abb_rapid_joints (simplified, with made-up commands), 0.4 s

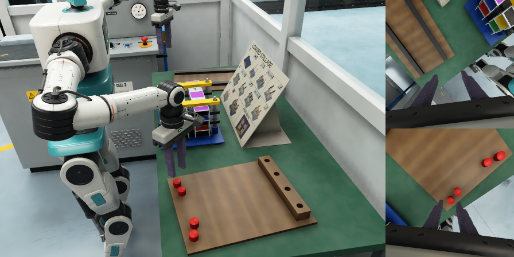R joints 97 92 -110 126 -98 80 83, 311 -402 899, 0 0 -100, -75 -66 0, 38. L joints 105 71 -92 118 100 -98 14, 380 320 1037, 0 0 -100, -56 -83 0, 68. Torso joints 396. Base. Camera 231 -1161 1539, 15 83 -55, 98 -20 -4
T_ROB_R: MoveAbsJ [97.1,92.5,-110.2,125.9,-97.8,79.5,83.0], v10, fine, tool0;
T_ROB_R: g_MoveTo 38.1;
T_ROB_L: MoveAbsJ [104.6,70.5,-92.1,118.1,99.9,-98.3,14.0], v10, fine, tool0;
T_ROB_L: g_MoveTo 67.7;
Set_torso [396.5];
Set_base [0.0,0.0,0.0];

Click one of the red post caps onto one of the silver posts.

T_ROB_R: MoveAbsJ [95.5,92.2,-111.3,125.5,-99.4,77.3,83.1], v30, fine, tool0;
Set_base [0.0,-0.1,0.0];
